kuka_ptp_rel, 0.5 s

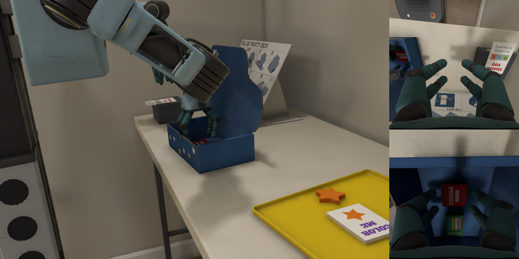R joints 51 -6 -79 75 48 -92 76, 378 112 43, 0 0 -100, 100 0 0, 62, tips 19 -39 131, 19 39 131, -19 39 131, -19 -39 131. L joints 30 88 -36 130 85 -87 -50, 354 335 186, 0 0 -100, 1 100 0, 25, tips 19 21 131, 19 -21 131, -19 -21 131, -19 21 131. Torso joints 711. Base. Camera 14 -870 389, 32 90 -30, 93 -36 -9

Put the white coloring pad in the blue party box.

R: PTP_REL {A1 0.37, A2 20.30, A3 5.00, A4 27.90, A5 5.12, A6 -9.02, A7 3.92}
R: GRIP(62.9)
L: PTP_REL {A1 0.06, A2 0.01, A3 0.06, A4 0.04, A5 0.07, A6 -0.10, A7 0.03}
L: GRIP(25.9)
